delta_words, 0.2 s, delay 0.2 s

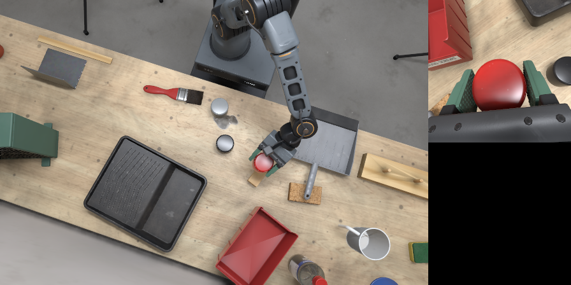R 150 1021 94, -55 61 -57, -71 0 70, 61. Camera 1173, 0 99 16, 100 0 0

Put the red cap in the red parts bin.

R right 10 up 33 near 95 tipnear 1 ccw 3 tipleft 1 close 3
